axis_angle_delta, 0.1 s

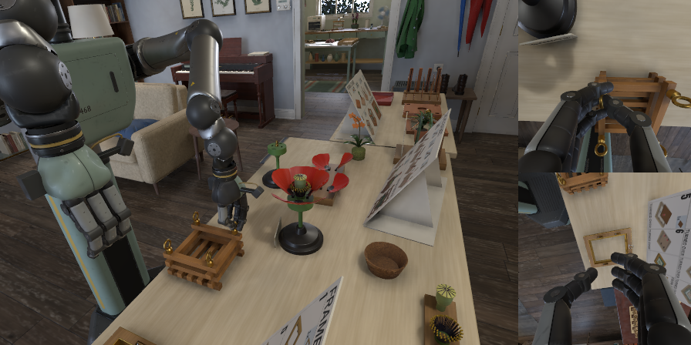R 526 -372 322, 0 0 -100, 99 -12 0, 20, tips 0 -20 145, 23 18 147, 0 18 146, -23 18 147. L 558 -51 112, 0 1 -100, -5 -100 -1, 0, tips 0 3 144, 23 3 144, 0 -9 148, -23 0 144. Base. Camera 919 -588 607, -39 79 -48, 91 41 -7

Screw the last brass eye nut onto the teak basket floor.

right position: 0.0 0.0 0.0; gripper: 2.0; thumb: 0.0 0.1 0.0; index: 0.0 0.0 0.0; middle: 0.0 0.0 0.0; ring: 0.0 0.0 0.0
left position: -0.1 0.2 -0.2; rotation: 0.00 0.00 -1.00 28.5; thumb: 0.0 -1.0 -0.5; index: 0.0 0.0 0.0; middle: 0.0 1.3 -0.5; ring: 0.0 0.0 0.0
base: 0.0 0.0 0.0
